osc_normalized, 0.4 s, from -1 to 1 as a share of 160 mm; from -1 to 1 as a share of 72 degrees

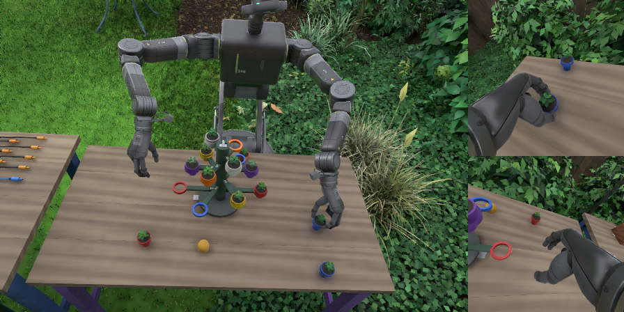R 632 -380 143, 7 20 -98, 94 -33 0, 60, tips 15 9 125, 24 84 126, 7 84 126, -10 41 66, -22 39 59. L 783 251 58, 26 -31 -91, -76 -64 0, 41, tips 15 -17 124, 23 -73 125, 6 -73 125, -10 -40 62, -21 -39 56. Base. Camera 1329 -135 998, -67 5 -74, 0 100 7

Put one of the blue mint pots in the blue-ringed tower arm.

[0.000, 0.000, 0.000, 0.000, 0.000, 0.000, -0.26, 0.000, 0.000, 0.000, 0.000, 0.000, 0.000, 0.000, 0.000, 0.000, 0.000, 0.000, 0.000, 0.000, 0.000, 0.000, -0.293, -0.282, 0.259, -0.003, 0.002, -0.046, 0.46, 0.000, 0.000, 0.000, 0.000, 0.000, 0.000, 0.000, 0.000, 0.000, 0.000, 0.000, -0.014, -0.004, -0.001, -0.014, 0.000, 0.000, 0.000]
